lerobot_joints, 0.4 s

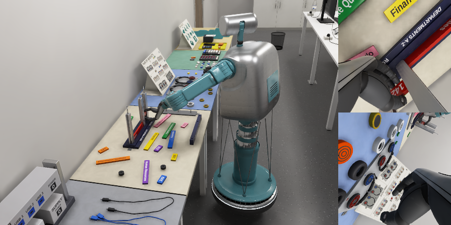R joints 0 68 -8 100 -38 15 20, 549 -413 133, 93 -17 -32, 17 98 -1, 27, tips 15 17 124, 15 76 125, 7 44 74. L joints 61 65 -84 114 10 -67 -85, 541 395 85, 92 38 -8, 8 2 100, 28, tips 15 -25 125, 21 -68 125, 4 -68 125. Torso joints 265. Base. Camera -656 1662 1005, 55 -69 -47, -80 -59 -6
{"right_j1.pos": -0.4, "right_j2.pos": 67.8, "right_j3.pos": -7.6, "right_j4.pos": 100.5, "right_j5.pos": -37.8, "right_j6.pos": 15.3, "right_j7.pos": 19.7, "right_grip.pos": 28, "right_thumb_x.pos": 15.5, "right_thumb_y.pos": 17.4, "right_thumb_z.pos": 124.3, "right_index_x.pos": 15.1, "right_index_y.pos": 75.5, "right_index_z.pos": 125.4, "right_middle_x.pos": 6.5, "right_middle_y.pos": 43.9, "right_middle_z.pos": 74.3, "left_j1.pos": 60.6, "left_j2.pos": 64.9, "left_j3.pos": -84.0, "left_j4.pos": 114.1, "left_j5.pos": 10.3, "left_j6.pos": -66.9, "left_j7.pos": -85.1, "left_grip.pos": 29, "left_thumb_x.pos": 14.7, "left_thumb_y.pos": -25.0, "left_thumb_z.pos": 124.6, "left_index_x.pos": 21.1, "left_index_y.pos": -68.0, "left_index_z.pos": 125.3, "left_middle_x.pos": 4.2, "left_middle_y.pos": -68.3, "left_middle_z.pos": 125.0, "t1.pos": 265.3, "forward.pos": 0.0, "left.pos": 0.0, "turn_left.pos": 0.0}

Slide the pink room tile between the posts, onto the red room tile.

{"right_j1.pos": -0.4, "right_j2.pos": 67.8, "right_j3.pos": -7.7, "right_j4.pos": 100.5, "right_j5.pos": -37.8, "right_j6.pos": 15.3, "right_j7.pos": 19.7, "right_grip.pos": 28, "right_thumb_x.pos": 15.9, "right_thumb_y.pos": 18.0, "right_thumb_z.pos": 124.2, "right_index_x.pos": 16.0, "right_index_y.pos": 76.0, "right_index_z.pos": 125.4, "right_middle_x.pos": 6.5, "right_middle_y.pos": 43.9, "right_middle_z.pos": 74.4, "left_j1.pos": 67.5, "left_j2.pos": 64.0, "left_j3.pos": -82.0, "left_j4.pos": 107.8, "left_j5.pos": 37.5, "left_j6.pos": -65.8, "left_j7.pos": -101.5, "left_grip.pos": 33, "left_thumb_x.pos": 14.8, "left_thumb_y.pos": -23.3, "left_thumb_z.pos": 124.7, "left_index_x.pos": 21.0, "left_index_y.pos": -69.2, "left_index_z.pos": 125.3, "left_middle_x.pos": 4.2, "left_middle_y.pos": -69.4, "left_middle_z.pos": 125.0, "t1.pos": 265.3, "forward.pos": 0.0, "left.pos": 0.2, "turn_left.pos": 0.0}
